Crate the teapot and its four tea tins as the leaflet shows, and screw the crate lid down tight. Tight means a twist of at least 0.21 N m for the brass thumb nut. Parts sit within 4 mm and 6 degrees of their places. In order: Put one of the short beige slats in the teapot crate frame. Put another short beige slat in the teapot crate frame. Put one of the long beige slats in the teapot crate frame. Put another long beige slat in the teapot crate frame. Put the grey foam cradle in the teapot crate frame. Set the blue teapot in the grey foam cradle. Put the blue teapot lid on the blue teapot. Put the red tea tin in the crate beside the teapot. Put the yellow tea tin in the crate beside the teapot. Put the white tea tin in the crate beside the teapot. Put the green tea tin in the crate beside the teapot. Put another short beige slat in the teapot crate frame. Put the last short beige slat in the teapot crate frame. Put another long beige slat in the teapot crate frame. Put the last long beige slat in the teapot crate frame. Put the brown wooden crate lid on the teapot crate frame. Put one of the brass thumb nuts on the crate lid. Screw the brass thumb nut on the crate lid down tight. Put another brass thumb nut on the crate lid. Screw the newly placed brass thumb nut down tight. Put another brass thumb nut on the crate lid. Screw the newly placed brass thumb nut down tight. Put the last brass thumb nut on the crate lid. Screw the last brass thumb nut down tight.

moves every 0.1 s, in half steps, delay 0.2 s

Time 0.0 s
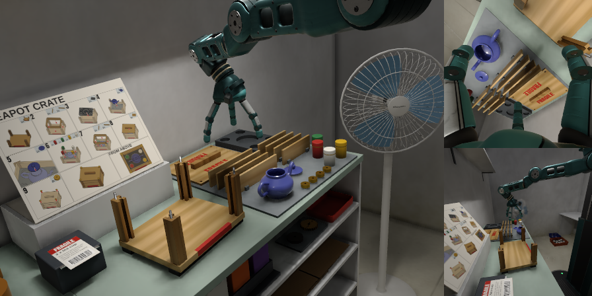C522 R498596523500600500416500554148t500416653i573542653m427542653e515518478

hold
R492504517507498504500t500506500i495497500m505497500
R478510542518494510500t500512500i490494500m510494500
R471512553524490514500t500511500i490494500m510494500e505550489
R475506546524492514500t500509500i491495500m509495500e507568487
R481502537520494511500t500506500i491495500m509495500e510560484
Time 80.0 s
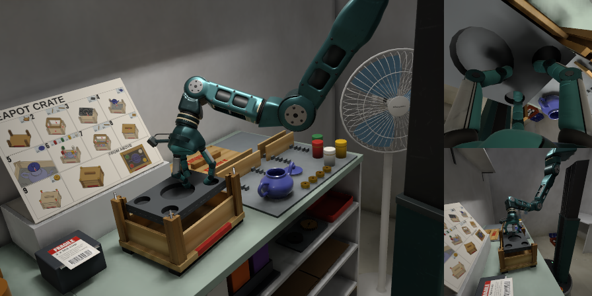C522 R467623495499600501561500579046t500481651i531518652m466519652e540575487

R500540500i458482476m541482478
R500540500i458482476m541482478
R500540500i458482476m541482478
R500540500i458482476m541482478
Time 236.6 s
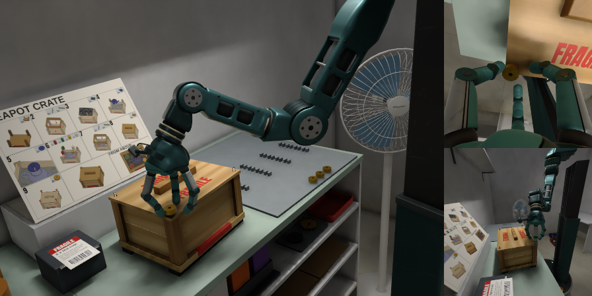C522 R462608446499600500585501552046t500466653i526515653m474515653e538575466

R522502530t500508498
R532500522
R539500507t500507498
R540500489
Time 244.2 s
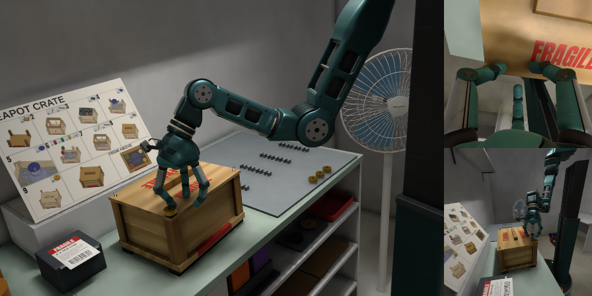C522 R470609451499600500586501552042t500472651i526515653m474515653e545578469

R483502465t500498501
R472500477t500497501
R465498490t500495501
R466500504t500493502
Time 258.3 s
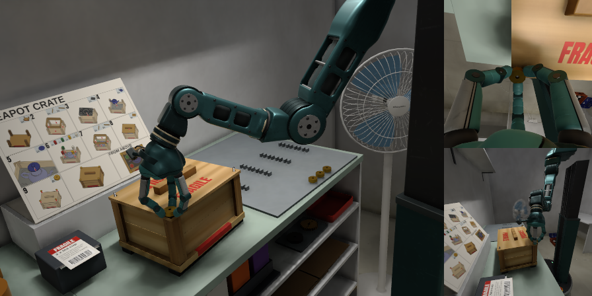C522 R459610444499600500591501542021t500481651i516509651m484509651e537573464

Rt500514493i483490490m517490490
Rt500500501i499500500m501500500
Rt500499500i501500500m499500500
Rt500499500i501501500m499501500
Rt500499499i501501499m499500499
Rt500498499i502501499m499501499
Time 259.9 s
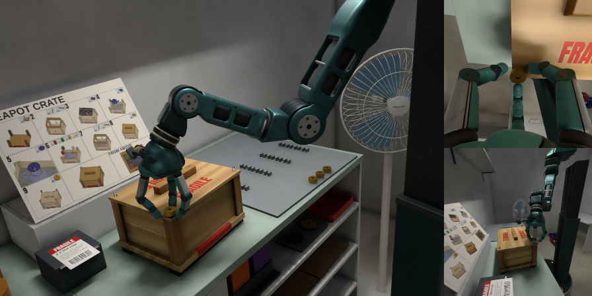C522 R459609444499600500591501541040t500472652i525514652m475514653e537573464

R500498500500412500500
R498498500500416502500
R498498501498446501500
R500500500498480500500
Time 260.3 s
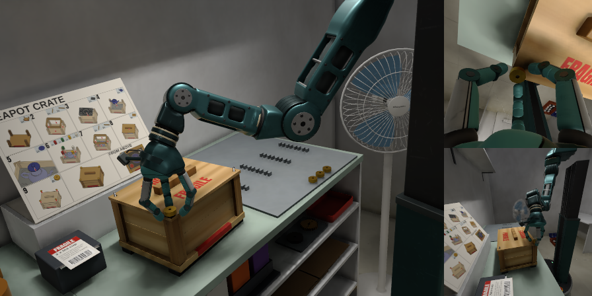C522 R459609444500600501561500579040t500472652i525514652m475514653e532571467

hold
hold
Rt500503500i499499501m503498500
Rt500508500i494496501m508496500
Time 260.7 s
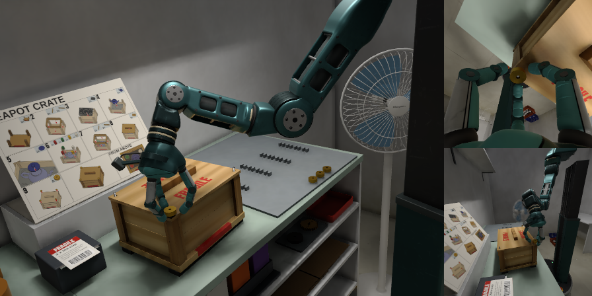C522 R459609444499600500547500588040t500472652i525514652m475514653e531570467

Rt500512500i490494500m511494500
Rt500508500m507496500
Rt500507497i490494495m510494495
Rt500516491i480488487m522487486
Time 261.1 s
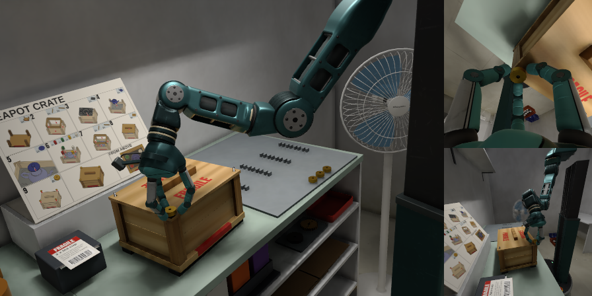C522 R459609444500600500547501588025t500480653i518511653m482511653e531570467

Rt500520488i476486483m526485482
hold
hold
Rt500521489i473485482m527484481
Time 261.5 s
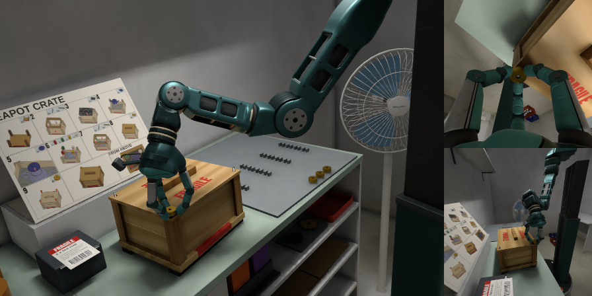C522 R459610444500600500547500588021t500482651i517510652m484509652e531570467

R500496502500504500500t500523486i470483478m530482477
R500498502500524500500t500526484i467481475m533481474
R500498502500546500500
R500496502500558500500
R499496504500560500500
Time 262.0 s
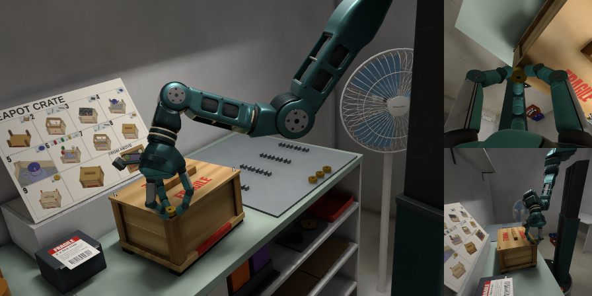C522 R459610443500600500561500579020t500482651i517510652m485509651e533571467

R501496504500562502500
R501496504501558502500
R501496504502538500500
R501496504500518500500
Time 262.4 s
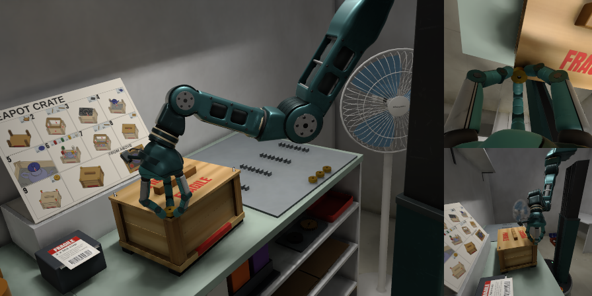C522 R459610443500600500587500549021t500483651i518510652m485509651e536573465

hold
hold
Rt500519490i474485483m526485483
Rt500507497i490494495m510494495
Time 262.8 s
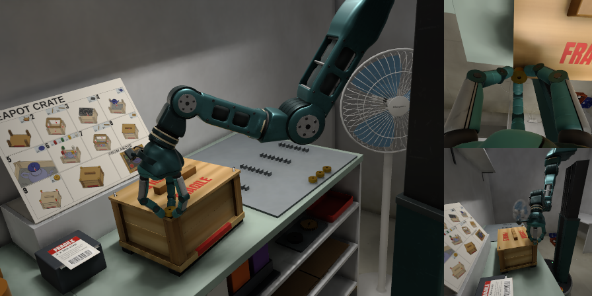C522 R459610443500600500590500543021t500482651i517510652m484509652e536573464

Rt500499500i501500500m501500500
R503498503t500499500i501501500m500500499
Rt500498499i502501500m500500499
Rt500499499i502501500m499500499
Rt500495500i505503500m495503500
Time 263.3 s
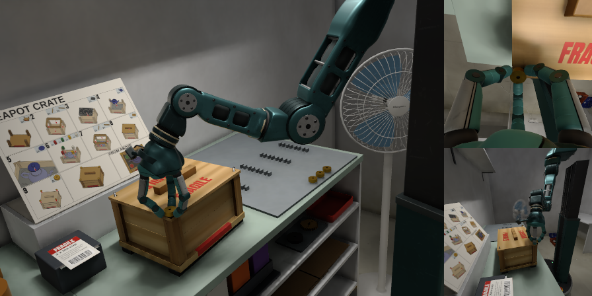C522 R459609444500600500591500542027t500479651i519511652m481511652e536573464

Rt500493500i505503500m493504500
Rt500493501m495503500
Rt500497501
Rt500499501i502501501m499500501
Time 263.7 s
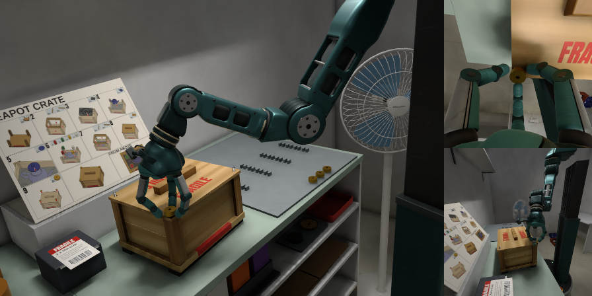C522 R459609444500600500591500542038t500472651i523513652m476514652e536573464

Ri501501500
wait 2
R501476502
R501454513500502500500
R506454555500512500500
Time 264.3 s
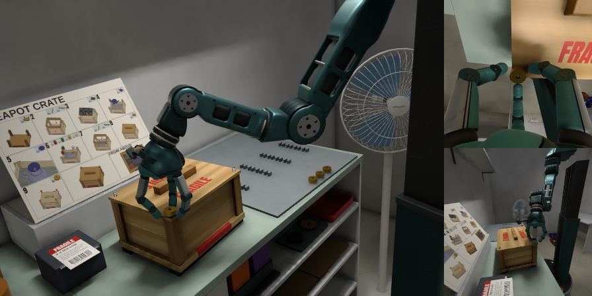C522 R459608444500600500591500542041t500471652i525514652m475514653e536573464

R514468600500522500500
R522482626500528500500
R529490632500528500500
R540496630500530498500
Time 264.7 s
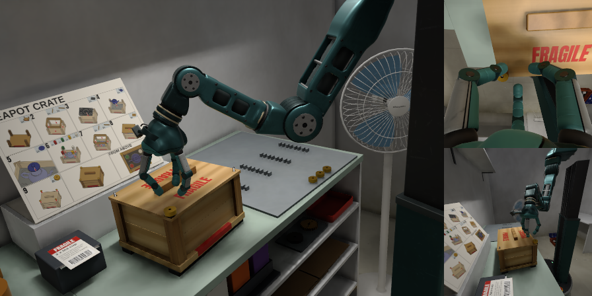C522 R462600461499600500596501529041t500471652i525514652m475514653e537574471

R547498626500530498500
R556500622500532498500
R563502619502532499500
R570510615502532499500
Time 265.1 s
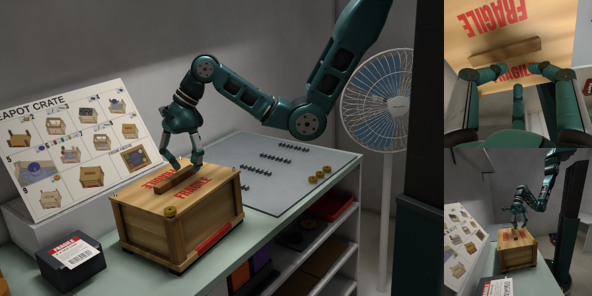C522 R471600488499600499600501507041t500471652i525514652m475514653e544578480

R577520608500532500500
R583532601500532500500
R587544592502532499500
R594550583502534499500
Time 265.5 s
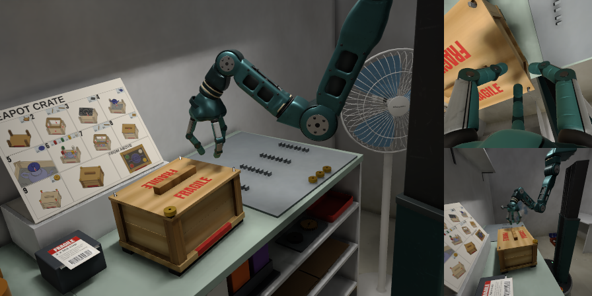C522 R487604511499600499599501484041t500471652i525514652m475514653e556582486

R597550576502534499500
R603550569500534498500
R609550562500536500500
R613550553502536500500
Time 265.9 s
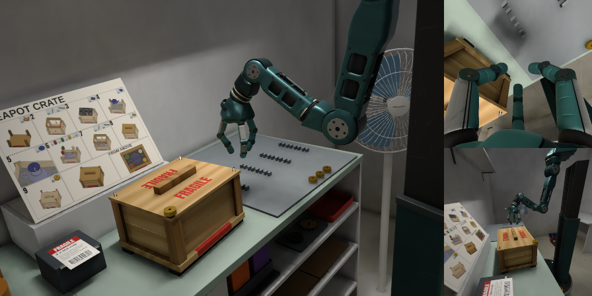C522 R508614528499600499592500460041t500471652i525514652m475514653e570585483

R618550542502538499500
R622550532502538499500
R622550522500540498500
R623550510500540498500
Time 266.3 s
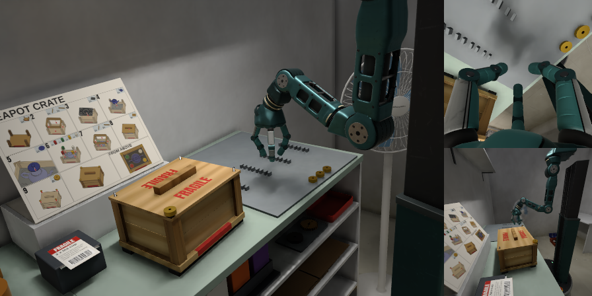C522 R533625537499600500577501436041t500471652i525514652m475514653e582587474

R615550500500540498500
R583546495502530499500
R546542494502516499500
R517528498500506498500
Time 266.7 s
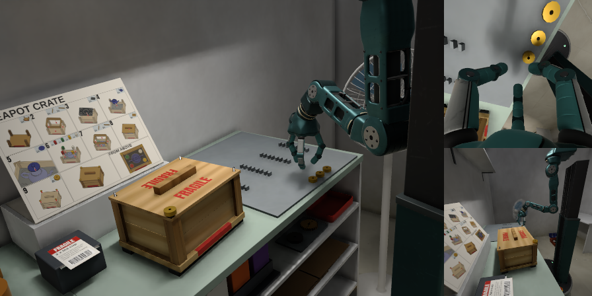C522 R555635538498600500557501418041t500471652i525514652m475514653e585586461

R504510501
R500500502500500498500
hold
R500504500
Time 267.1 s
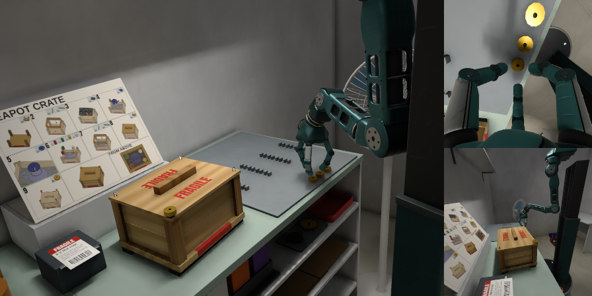C522 R558638538499600500555500417041t500471652i525514652m475514653e586585460

R500520500
R500536502500500498500
R500544502
R500542502
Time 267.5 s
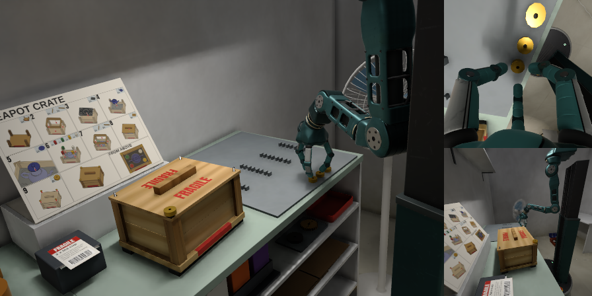C522 R558643538500600500555500417041t500471652i525514652m475514653e586585460

R500526500
hold
R502500500
hold
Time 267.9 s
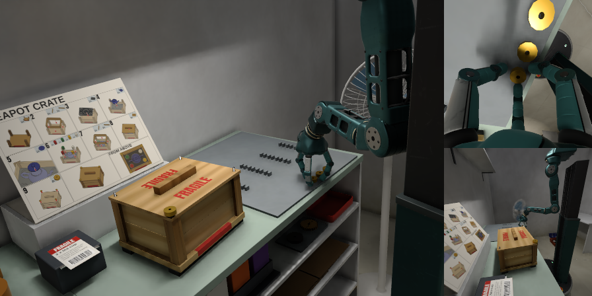C522 R558648538500600500555500417041t500471652i525514652m475514653e586585460

Rt500503500i498499501m503498500
Rt500508500i493496501m508495500
Rt500512500i490494500m511494500
Rt500506500i494497499m505497499
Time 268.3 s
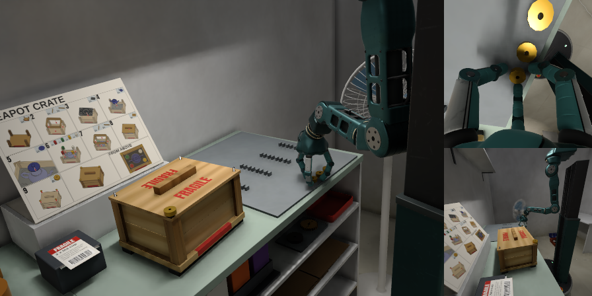C522 R558648538500600500555500417035t500475653i523513653m478513653e585585460

Rt500508497i489494495m511494495
Rt500518490i478487486m523486485
Rt500525485i470483478m531482477
Rt500519490i476486485m526485483
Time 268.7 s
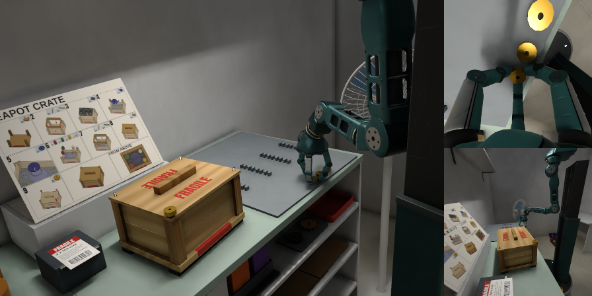C522 R558648538500600500555500417022t500482652i517510651m483510652e586586460

Ri477487486
hold
R500496500
R498476500500498500500
R491454502500494500500
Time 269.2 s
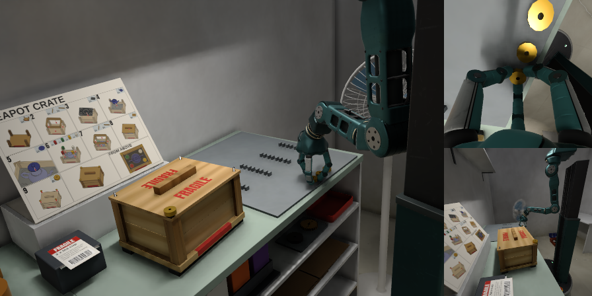C522 R558648538500600500555500417021t500482651i516509651m483510652e585585460

R468444513500482500500
R443444526500466500500
R425452530500456500500t500519490i476487485m528484481
R418458526500454500500i476487485
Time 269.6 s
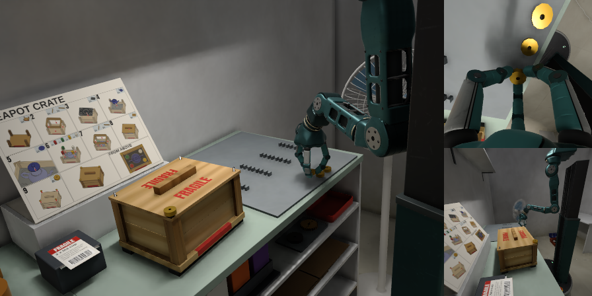C522 R554639540500600501563500422021t500482651i516509651m483510652e585586465

R415462521498454500500i476487485
R414462515498454500500t500522488i473485482m531482478
R413462511500454502500t500524486i470484479m534480474
R413462504500454502500i471484480m533481475
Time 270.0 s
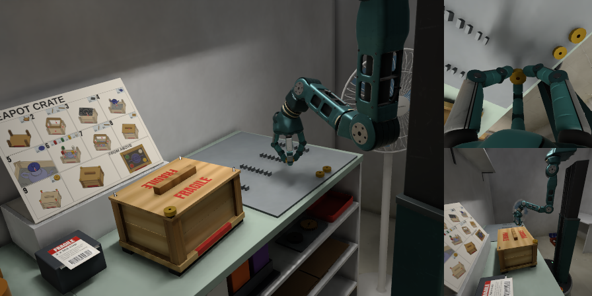C522 R534629546501600501587499451021t500482651i516509651m483510652e579586480

R411460502500454502500i470484479m534480474
R410462498498454500500t500525484i469483477m535479472
R412462492498454500500i469483478m535479472
R411462487500454502500t500523487i472485481m532481476
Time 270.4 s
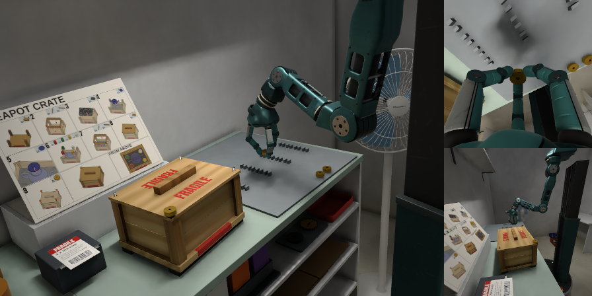C522 R518622546501600501598499478021t500482651i516509651m483510652e569584492

R412462482500454502500t500525485i469484477m535479471
R413462478500454502500t500523487i471485481m533480475
R412462473500454500500t500524486i470485479m534480473
R413462469500454500500t499523487i471485481m533480475
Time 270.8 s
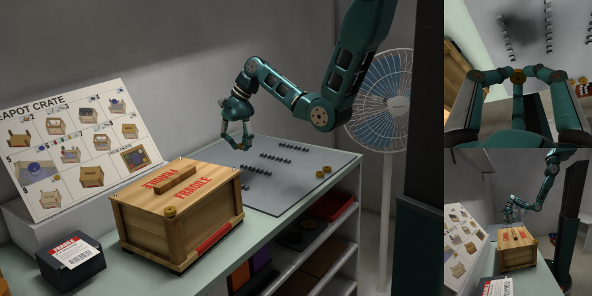C522 R499614543501600501599499512020t500483651i516509651m483510652e556579500

R414460466498454501500t499520489i474487484m530482478
R415460460498454501500t499518490i476489486m528483480
R416462456500454500500t499521488i472487482m531481476
R419462452500454500500t499517491i477490487m527484482
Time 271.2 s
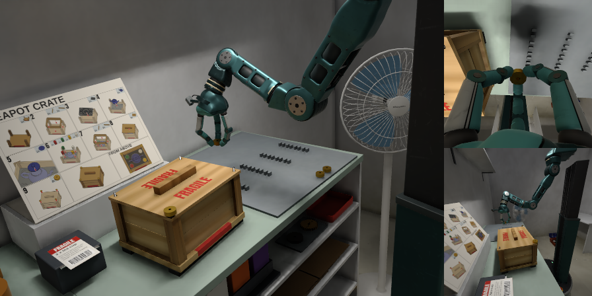C522 R480606536501600501589499545021t500482651i516509651m483510652e542570505

R420462448500456500500t499520489i474488484m529482479
R426466448498458501500t499523487i471486481m532480475
R445488461498468501500t499525485i468484477m535479471
R471508477500480500500t499525485i468484477m535479471
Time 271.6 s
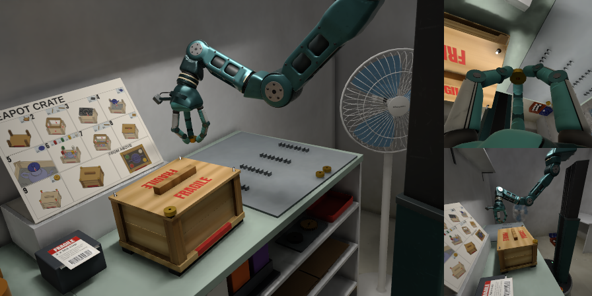C522 R463598526501600501570499572021t500482651i516509651m483510652e527559505

R488510489t499523487i471486481m533480475
R499502498500498502500t499520489i474488484m530482478
Rt499517491i477490487m526484482
R501500502t499517491i477490487m526483482
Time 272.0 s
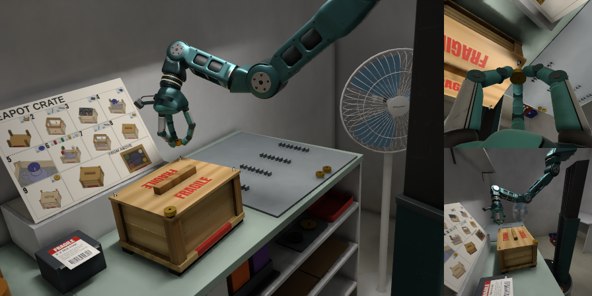C522 R457599521501600501560499580021t500482651i516509651m483510652e524556505

Rt499517491i477490487m526483481
R498504500t499518491i477490487m526483482
R498520501t499518491i477491487m526483481
R499538504500502500500t499518491i477491487m527483481
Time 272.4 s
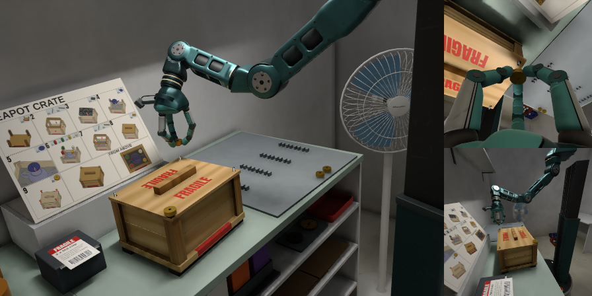C522 R457599522500600501560499580021t500482651i516509651m483510652e524556505

R501538504t499518491i477491487m527483481
R500526502t499518491i477491487m527483481
R500516500t499518491i477491487m527483481
R500510500t499518491i477491487m527483481
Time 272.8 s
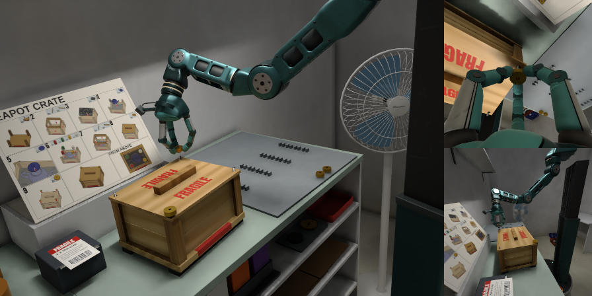C522 R457605522500600501561499579021t500482651i516509651m483510652e525557505

R500504498t499518491i477491488m527483481
R500500498t499518491i477491488m527483481
Rt499518491i477491488m527483481
R502502500t499518491i477491487m527483481
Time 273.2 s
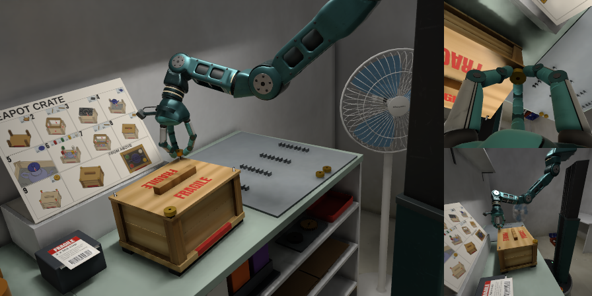C522 R457607522500600501561499579021t500482651i516509651m483510652e525558504

R502506500t499518491i477491487m527483481
R500510500t499518491i477491487m527483481
R500512500t499520489i474489484m530481477
R500514500500504500500t499523487i471487481m533480474
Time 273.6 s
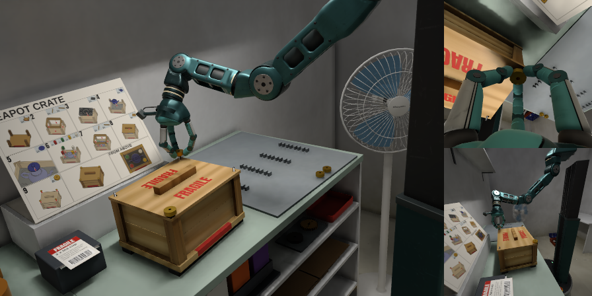C522 R457607522500600501561500579021t500482651i516509651m483510652e525558504

R500516502500532500500t499526485i468485478m535478471
R500514502500564498500t499525485i468486479m534479472
R501514502499580498500t499525485i468486479m534479472
R502514500498584500500t499525485i468486479m534479472
